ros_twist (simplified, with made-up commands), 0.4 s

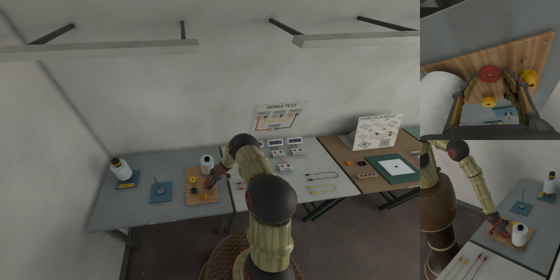R 606 -18 38, 17 38 -91, -91 42 1, 69. Camera 56 163 1103, 65 -23 -73, -33 -94 0

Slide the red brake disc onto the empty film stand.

twist: {linear: {x: -0.001, y: 0.001, z: -0.002}, angular: {x: 0.00, y: 0.01, z: 0.00}}
gripper: {position: 0.047}
